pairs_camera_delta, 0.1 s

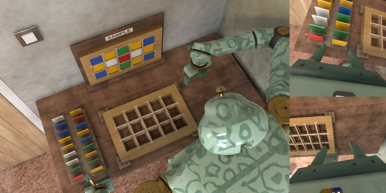R 219 -81 1309, 1 42 91, 84 -50 22, 72. L -205 348 1279, -24 -21 95, 92 -36 15, 72. Base. Camera 1384, -2 -42 -91

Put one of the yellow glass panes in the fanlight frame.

R: position x=+0 y=+0 z=+0 | L: position x=-1 y=-1 z=+2 | base forward=+0 left=+0 turn_left=+0.0
